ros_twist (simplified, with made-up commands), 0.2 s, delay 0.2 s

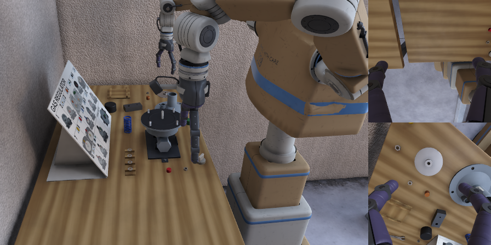R 339 -616 145, 0 0 -100, -51 86 0, 94, tips 0 -57 146, 0 53 147. L 398 293 321, 0 0 -100, 0 -100 0, 126, tips 0 75 146, 0 -74 147. Base. Camera 531 902 714, -17 -85 -49, -98 16 5

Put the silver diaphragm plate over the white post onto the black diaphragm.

right_twist: {linear: {x: 0.000, y: 0.001, z: -0.056}, angular: {x: 0.00, y: 0.00, z: 0.00}}
right_gripper: {position: 0.063}
right_thumb: {thumb_x: 0.000, thumb_y: 0.026, thumb_z: -0.002}
right_index: {index_x: 0.000, index_y: -0.045, index_z: -0.052}
left_twist: {linear: {x: 0.000, y: 0.000, z: 0.000}, angular: {x: 0.00, y: 0.00, z: 0.00}}
left_gripper: {position: 0.126}
left_thumb: {thumb_x: 0.000, thumb_y: 0.000, thumb_z: 0.000}
left_index: {index_x: 0.000, index_y: 0.000, index_z: 0.000}
cmd_vel: {linear: {x: 0.000, y: 0.000}, angular: {z: 0.00}}
